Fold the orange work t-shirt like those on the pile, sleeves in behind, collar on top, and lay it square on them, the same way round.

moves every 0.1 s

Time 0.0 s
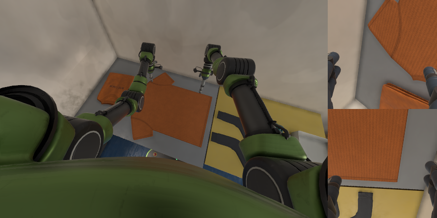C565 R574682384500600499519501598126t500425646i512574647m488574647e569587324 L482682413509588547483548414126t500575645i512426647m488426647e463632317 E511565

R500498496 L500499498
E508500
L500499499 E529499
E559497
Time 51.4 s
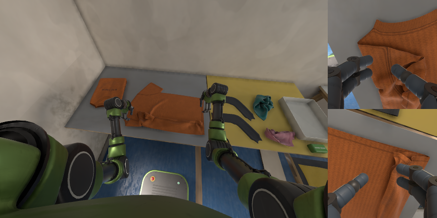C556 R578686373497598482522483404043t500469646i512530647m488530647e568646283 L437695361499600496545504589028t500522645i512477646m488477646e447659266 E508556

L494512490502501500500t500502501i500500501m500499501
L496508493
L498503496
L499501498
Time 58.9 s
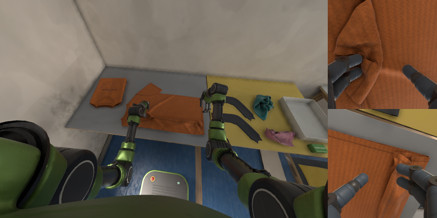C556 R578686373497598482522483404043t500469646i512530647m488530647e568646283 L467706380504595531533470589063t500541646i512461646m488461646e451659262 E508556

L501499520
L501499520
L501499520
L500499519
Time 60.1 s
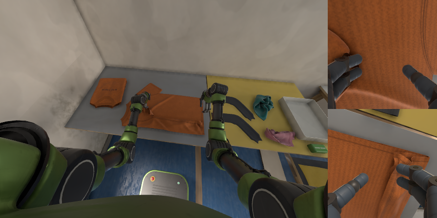C556 R578686373497598482522483404043t500469646i512530647m488530647e568646282 L467706403504595531533470589063t500541646i512461646m488460646e453653284 E508556

L500500519
L501500518
L501499515
L500497511
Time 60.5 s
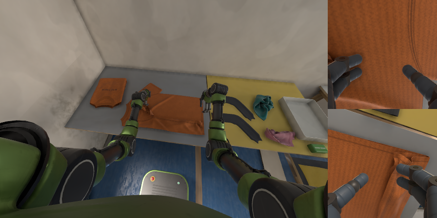C556 R578686373497598482522483404043t500469646i512530647m488530647e568646282 L468707410504595531533470589063t500541646i512461646m488460646e453650291 E508556

L500494509
L500490511
L500485511
L499481510
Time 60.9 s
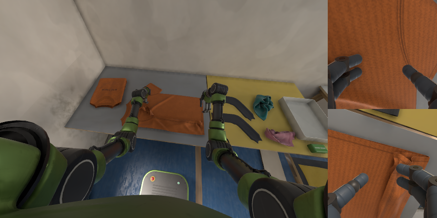C556 R578685373497598482522483404043t500469646i512530647m488530647e568646282 L468705414504595531533470589063t500541646i512461646m488460646e453648296 E508556

L499476508
L498472507
L498472505
L498477503
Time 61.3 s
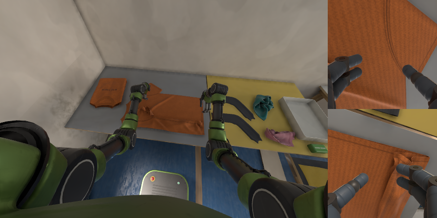C556 R578686373497598482522483404043t500469646i512530647m488530647e568646282 L467695418504595531533470589063t500541646i512461646m488460646e453647298 E508556

L498486500
L499493499
hold
hold
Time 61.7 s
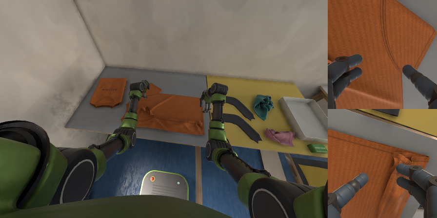C556 R578686373497598482522483404043t500469646i512530647m488530647e568646282 L467691418504595531533470589063t500541646i512461646m488460646e453646298 E508556

hold
B502500500
B509500500
B520500500
B530500500
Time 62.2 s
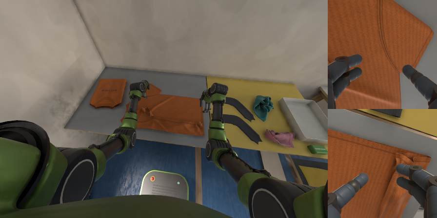C556 R578685374497598483522484404043t500469646i512530647m488530647e569646286 L467691419504595531533469589063t500541646i512461646m488460646e454646302 E508556

B538500500
B543500500
B547500500
B548500500
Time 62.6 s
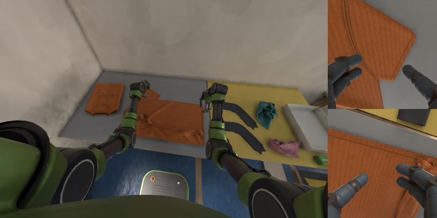C556 R578686373497598482522483404043t500469646i512530647m488530647e568646282 L467692418504595531533470589063t500541646i512461646m488460646e453646298 E508556

B547500500
B543500499
B537500499
B529500500
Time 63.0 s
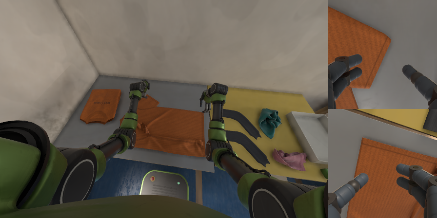C556 R578686372497598482522483404043t500469646i512530647m488530647e568646283 L467691418504595531533470589063t500541646i512461646m488460646e453646299 E508556

B520500500
B510500500
hold
hold
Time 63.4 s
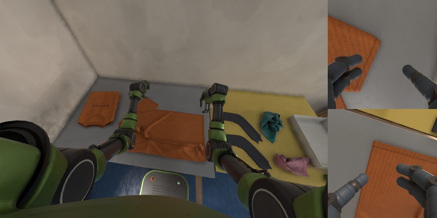C556 R578686372497598482522483404043t500469646i512530647m488530647e568647281 L467691417504595531533470589063t500541646i512461646m488460646e453647297 E508556

hold
hold
hold
hold
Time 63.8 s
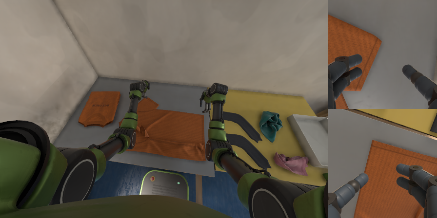C556 R578686373497598482522483404043t500469646i512530647m488530647e568646282 L467691418504595531533470589063t500541646i512461646m488460646e453646299 E508556

hold
hold
hold
hold
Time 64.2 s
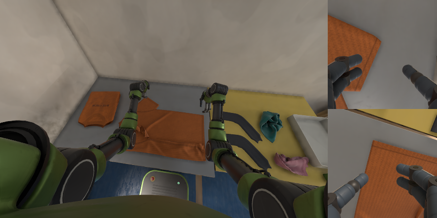C556 R578685373497598482522483404043t500469646i512530647m488530647e568646282 L467691418504595531533470589063t500541646i512461646m488460646e453646298 E508556

hold
R500501499 L499501499499500500500t500499500m500501500
R500510496502502499500 L496508497495500501500
R500520493504503499500t500499500i500501500m500501500 L493515495490499502500i500501500
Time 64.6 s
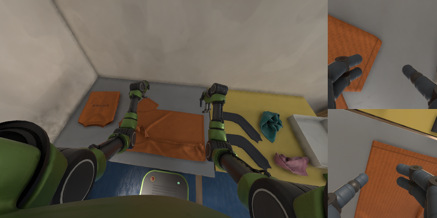C556 R578687372497599483521484404043t500469646i512530647m488530647e568647281 L466692418504596529533472590063t500540646i512461646m488461646e453646299 E508556

R500527491505504498500 L491519494488499502500t500495499i500504500m500504500
R500527491506504498500 L491519495487499502500t500498500i500502500m500502500
R500525492506504498500 L491519495488500502500t500494499i500505500m500505500
R500523492505503499500 L492518495489500502500t500499500i500500501m500501500
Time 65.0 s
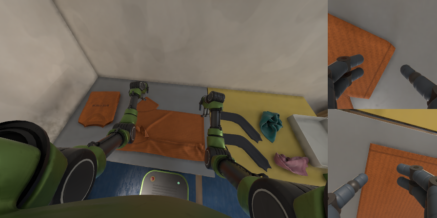C556 R578697370499599490516490402045t500468646i512531647m488530647e566651274 L463700416501599513533487594056t500537645i512464646m488464646e453642305 E508556

R500522493504503499500 L493517495490500501500t500501500
R500520493504503499500 L493515495490499501500i500499500
R500518494504503499500 L494513496491499501500
R500516495503502499500 L494512496492499502500
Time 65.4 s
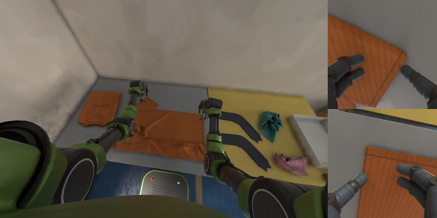C556 R578704368500600495512495401045t500468646i512531647m488530647e565653268 L460706414500600501532500595056t500537645i512464647m488464646e452637311 E508556

R500515496502501499500 L496511497
R500513498 L498509498
R500511498 L500508499
R500509499 L500506499
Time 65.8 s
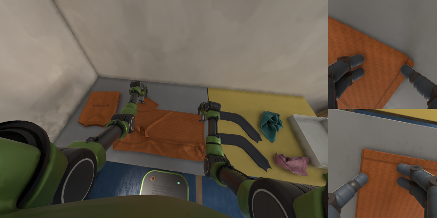C556 R578710367500600496511496401045t500468646i512531647m488530647e565654266 L459710414498600496532504595057t500537645i512464647m488464646e452634314 E508556

R500507499 L500505499
R500505499 L500504499
R500503499 L500502499
R500503499 L500502498
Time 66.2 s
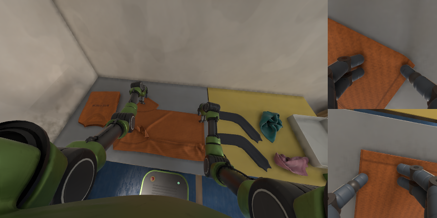C556 R578712367500600497511497401045t500469646i512531647m488531647e565654266 L459712414498600497532504595056t500537645i512463647m488464646e452634315 E508556

Rt500499500 Lt500500501
hold
hold
R500502498t500503500i500498500m500497500 Lt500496500i500503500m500503500
Rt500509498i500493499m500492498 L500502497t500486497i500511498m500511498
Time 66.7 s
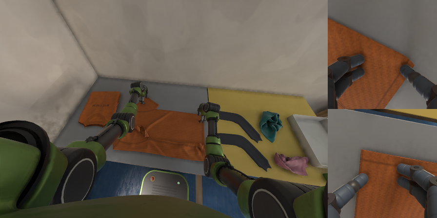C556 R578712368500600497511497401045t500469645i512531647m488531647e565654267 L459712414498600497532503595056t500537646i512463647m488464646e452634316 E508556

R501502497t500520494i500485496m500484496 L499502496t500474493i500520496m500520496
Rt500528489i500477493m500477493 L499502495t500467488i500526493m500526493
R501500497t500522491i500481494m500481494 L499500496t500478492i500520495m500520495
R500499497t500511496i500489497m500489497 Lt500491497i500511498m500511498
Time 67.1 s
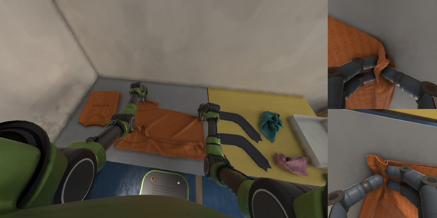C556 R579712367500600496511496401001t500494637i512511641m488511642e565654266 L459713413498600496532504595000t500505636i512488641m488488641e452635314 E508556

R500499497t500499502i500499501m500498500 L500498497t500504503i500500501m500500501
Rt500490506i500506504m500506503 L499498497t500512507i500492504m500492504
R500499498t500484507i500511504m500511504 L499499497t500520508i500485505m500485505
R500499497t500486506i500509504m500509504 L499499497499500500500t500516506i500489504m500488504
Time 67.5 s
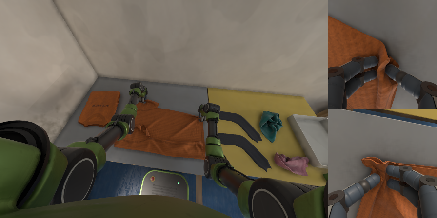C556 R579712366500600496511496401008t500488641i512514644m488514644e565655265 L459712413498600496532504595011t500513642i512485644m488485644e452635313 E508556

R500500497t500489504i500507503m500506503 Lt500511503i500492502m500492502
R500501497499500500500t500496502i500502501m500502501 L500501496t500505502i500498501m500497501
Rt500505499i500496499m500496499 Lt500504501m500499500
R500503498t500513496i500490497m500490497 L499502497t500502501i500501500
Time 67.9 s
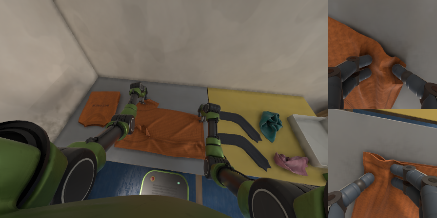C556 R579712366501600496511496401023t500479645i512520647m488520647e565655266 L459712412498600496532504595031t500524645i512476647m488476647e452635314 E508556

R500503498499500500500t500521491i500484494m500484494 L499502496t500490497i500509497m500509497
R500501497t500524487i500479491m500480491 Lt500480492i500517494m500517495
Rt500516492i500485494m500485494 L499502495t500471486i500523491m500524491
R500499498499500500500i500488496m500486495 L499500496499500500500t500476487i500520492m500520492
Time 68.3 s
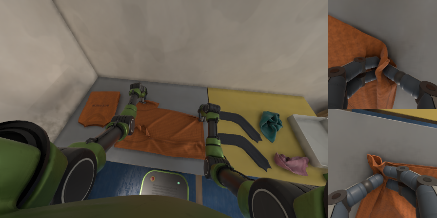C556 R579712365501600495511495401000t500493640i512509643m488511644e565655265 L459713411498600495532505595000t500506639i512490642m488490642e452636312 E508556

R501499497t500515493i500487495m500485494 Lt500486493i500513495m500513495
Rt500518491i500485494m500483493 L500499497499500501500t500489496i500511497m500511497
R500500497t500520489i500483492m500481492
R500500498499500500500 L500499497t500485493i500514494m500514494
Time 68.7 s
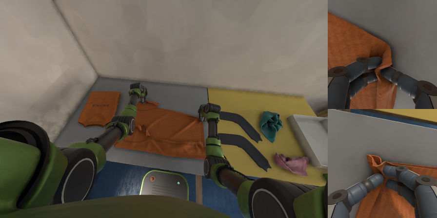C556 R579712364501600494511494401000t500493641i512509644m488510644e565655265 L458713410498600494532506595000t500506640i512491643m488491643e452636312 E508556

R500501498t500521488i500482492m500480491 L499500497499500500500t500484492i500515494m500515494
R500501498 Lt500483491i500516493m500516493
R500501497i500482491 L499500497499500500500t500482490i500517492m500517492
R500501497499500500500m500480490 L499500497499500500500t500481489m500518491
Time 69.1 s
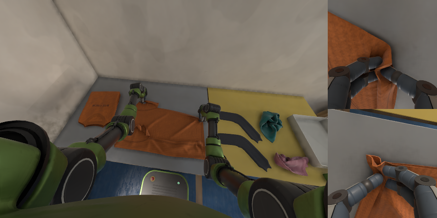C556 R579712364501600493511493401000t500492641i512508644m488510645e565655265 L458713410498600493532507595000t500505640i512492644m488491644e452636312 E508556

R500501497 L499501496i500517491
R500501497499500500500 L499501497499500500500
R500502497499500500500 L500501496
L500501497499500501500
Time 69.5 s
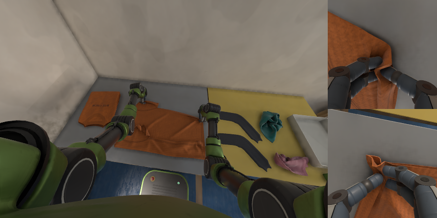C556 R579712364501600492511492401000t500492641i512508644m488510645e565655265 L458713409498600492532508594000t500505640i512492644m488492644e452636312 E508556

R500502498499500500500 L500501497
L500501498499500500500
hold
hold
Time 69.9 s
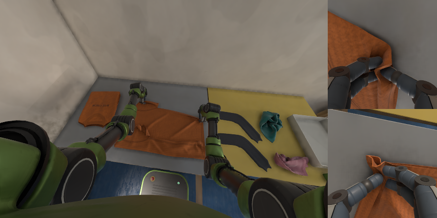C556 R579712364501600492511492401000t500492641i512508644m488510645e565655265 L458713409497600491532509594000t500505640i512492644m488492644e452636313 E508556

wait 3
R500501498 L500499498
L500497497
R500500498 L500493497
R500499498 L500488497
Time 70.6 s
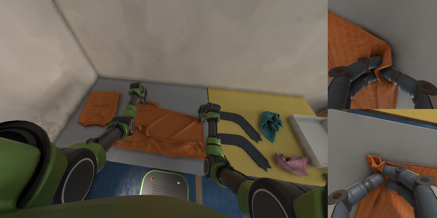C556 R579712363501600491511491401000t500492641i512508644m488510645e565655265 L458712408497600491532509594000t500505640i512492644m488492644e452637312 E508556

R500498497 L499483496501501500500
R500496498501500500500 L499479494
R500494498 L499475491
R500493498 L499472490
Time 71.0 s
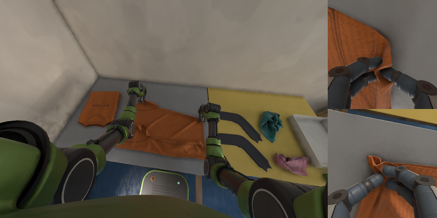C556 R579711363501600492511492401000t500494641i512507644m488509645e565655264 L458705407497600492533508594000t500505640i512492644m488491644e451640308 E508556

R500493497501500500500 L498471486501500500500
R500493497t500520488i500483491 L498470484
R500493497501499500500 L497471480501501499500
R500493496 L497472478
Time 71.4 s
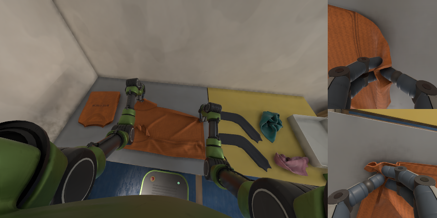C556 R579709362501600493511493401000t500495640i512507644m488509645e565655263 L457696402497600493533507594000t500505640i512492644m488491644e451644302 E508556

R500493495 L497475475
R499493495501500500500 L497477474500501500500
R499494495 L496479472
R499494494501500500500 L496481471501501500500
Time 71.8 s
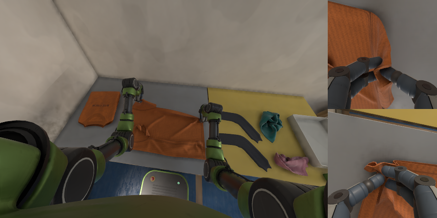C556 R579707361501600494512494401000t500495640i512507644m488509645e564656262 L456686392498600494534506594000t500505640i512492644m488491644e450649295 E508556

R500494494 L496485469
R500494493501499500500 L496488469
R499494493 L496490468500501500500
R499495492501500500500 L496492468
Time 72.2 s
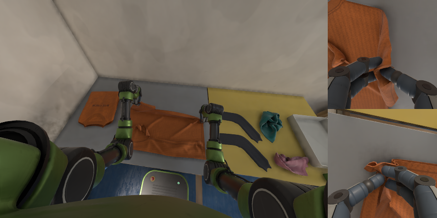C556 R578705359501600495513495401000t500495640i512507644m488509645e564656259 L454681381498600496535505594000t500505640i512492644m488491644e450653286 E508556

R499495493501500500500 L495496467500501499500
R499496492 L495498467
R499497492501500500500 L496502468501501499500
R499498491 L496504468
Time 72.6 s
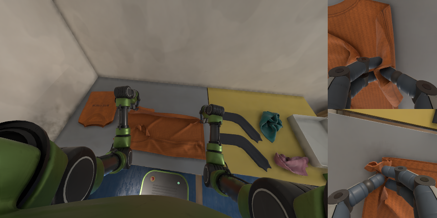C556 R578703356501600496513496401000t500495640i512507644m488509645e564657257 L452680370499600496536504593000t500505640i512492644m488492644e449656275 E508556

R500498491501499500500 L496506468
R500498491 L496507469
R499499491501499501500 L496509470501501500500
R499500492 L496512471
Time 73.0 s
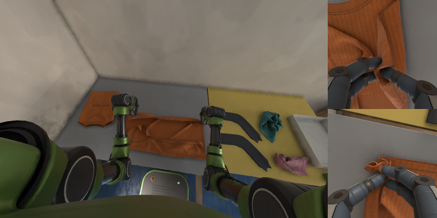C556 R578703354501600497514497401000t500495640i512507644m488509645e563658254 L451682360499600497536503593000t500505640i512492644m488492644e449659264 E508556

R499501491501500500500 L496514472
R499501491501500500500 L496516473
R499502491 L496519475
R499502492501500500500 L497521477501501499500
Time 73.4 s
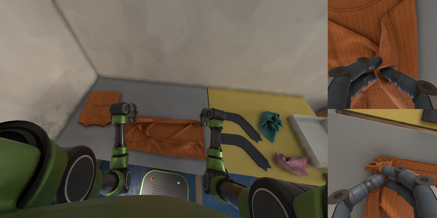C556 R577703351500600498514498401000t500495640i512507644m488509645e563659250 L449689349499600498537502593000t500505640i512492644m488492644e450660252 E508556

R499503492501500500500 L498522479
R499502493 L498522482
R499502494 L498520485501500500500
R499502495 L498518488
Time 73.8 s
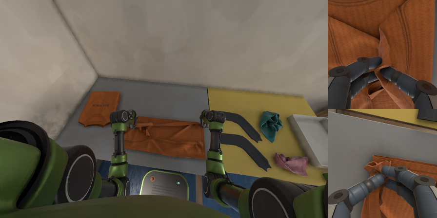C556 R577705349500600499514499401000t500495640i512507644m488509645e562659248 L449697343500600499538501592000t500505640i512492644m488492644e451660243 E508556

R500502495501499500500 L498514491
R500502496 L499512493
L499508496501501500500
L500506497
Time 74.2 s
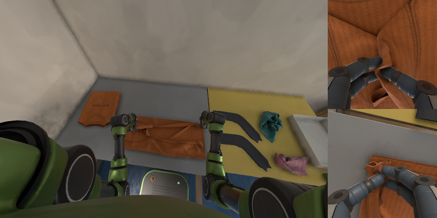C556 R577705347500600500515500401000t500495640i512507644m488509645e562659246 L448702340500600500538500593000t500505640i512492644m488492644e451659239 E508556

R500500499
hold
L500499499
hold
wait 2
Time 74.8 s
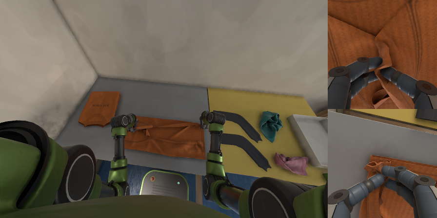C556 R577706347500600500515500401000t500495640i512507644m488509645e562659246 L448703340500600500539500592000t500505640i512492644m488492644e452659239 E508556

R499500496 L500500498
R499501493 L500501497
R499502489 L499502496
R499503486 L499503495
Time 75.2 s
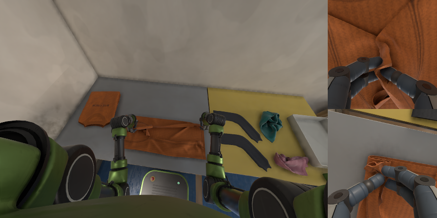C556 R577706345500600500515500401000t500495640i512507644m488509645e561660244 L448703339500600500539500592000t500505640i512492644m488492644e452659238 E508556

R498504484 L499504495
R498504484 L499504494
R498504483 L499504495
R498504484 L499504495
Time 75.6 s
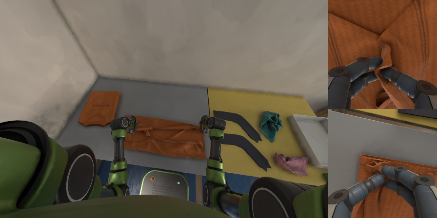C556 R576708339500600500515500401000t500495640i512507644m488509645e560660238 L448705338500600500539500592000t500505640i512492644m488492644e452659236 E508556

R499503486 L499503495
R499502489t500520489 L499502495499500500500i500517492m500518492
R501501491498500500500t500513494i500488495m500486494 L498501495497499500500t500488494i500512495m500512495
R501501492496500501500t500498501i500501500m500499499 L497501495495499501500t500502502i500499500m500500501
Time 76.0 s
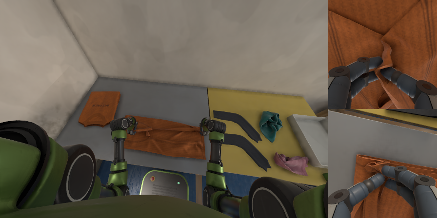C556 R576709335500600499515499401000t500494641i512508644m488510645e559660235 L447706336500600498538502592000t500506640i512492644m488492644e452659236 E508556

R502500494494500501500t500488504i500509502m500507501 L497500495493499501500t500512505i500491502m500492502
R501500495493500501500t500487505i500510503m500508502 L498500496492499501500t500514505i500489502m500490502
R501499496493500501500t500484504i500512502m500511502 L498500496492499501500t500516504i500489502m500488502
R500499496494500501500t500492502i500507501m500506501 L499500496492499502500t500507501i500494501m500494501
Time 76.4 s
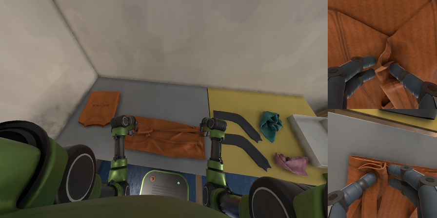C556 R576709334499600490515491402022t500479646i512519647m488519647e560660237 L446706334498599488537511592023t500521646i512481646m488481647e452659239 E508556

R500499496494500501500t500495500i500506500m500506500 L499500496492499502500t500505500i500495501m500495500
R500499495494500500500 L499500495493499501500t500503500i500496501m500496500
R501499494494500500500t500496499i500504500m500505500 L499500496493498501500t500504500i500495500m500495500
R501499495494500501500i500503500 L499500495492498501500
